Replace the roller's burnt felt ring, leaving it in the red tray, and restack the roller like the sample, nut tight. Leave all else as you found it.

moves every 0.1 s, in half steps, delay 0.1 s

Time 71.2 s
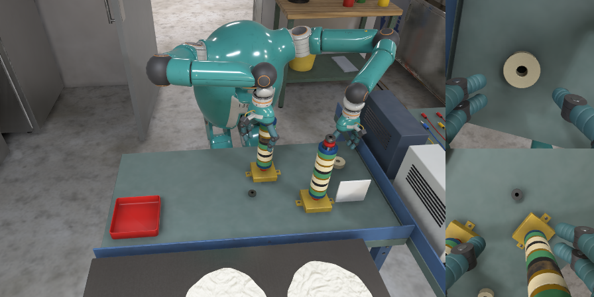C540 R529673461500600499432501574071t500455645i512544646m488544646e456619476 L612712498500600500407500463068t500543645i512458647m488458647e653634558

R513418532500568500500
R523448552500570500500
R532486573500568500500
R533520577500558500500
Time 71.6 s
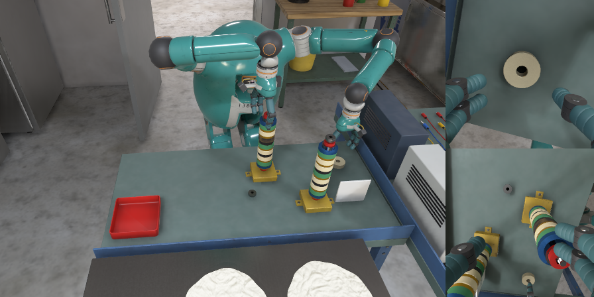C540 R532655469500600500477500597071t500455645i512544646m488544646e459608480 L612712498500600500407500463068t500543645i512458647m488458647e653633558

R526542566500548500500t500503500i500496500m500496500e519488504
R517564541502530500500t500505500e512502498
R508576521502514500500t500503500i500497500m500497500e506520489
R501576506t500506500i500495500m500495500
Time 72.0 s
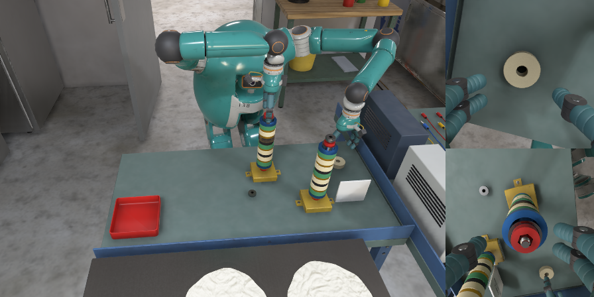C540 R538663482500600499511501599067t500458645i512541646m488541646e463606481 L612712498500600500407500463068t500543645i512458647m488458647e653633558

R500560500t500500501i500499500m500499500
R500542500t500499500
R500524500
R500512500m500501500
